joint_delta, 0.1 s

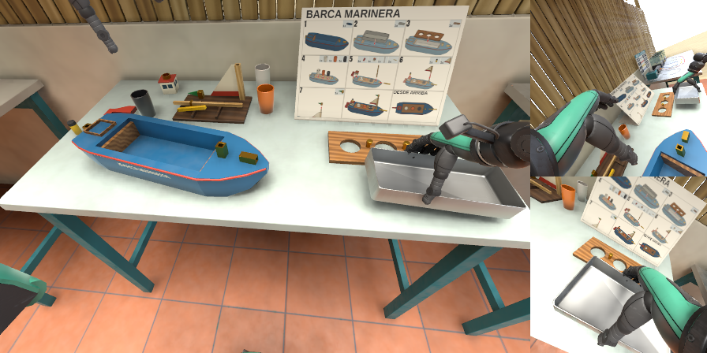R joints 50 45 -41 104 51 -69 33, 566 -151 72, -5 20 -98, 98 21 -1, 96, tips 17 -18 120, 20 113 120, 4 112 122, -12 112 119, -28 106 101. L joints 61 73 -20 77 126 -76 -36, 532 400 341, 21 -51 -83, -69 53 -50, 96, tips 15 12 123, 21 -106 124, 4 -106 125, -13 -107 122, -28 -104 102. Torso joints 219. Base. Head 18 40. Camera 147 27 466, 62 24 -75, 31 -95 -5

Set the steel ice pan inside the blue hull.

R502500500501500497500500t496530504i501480506m501486502r501492502l499501499 L499501500500501500500500t500500500i500500500m500500500r500500500l500500500
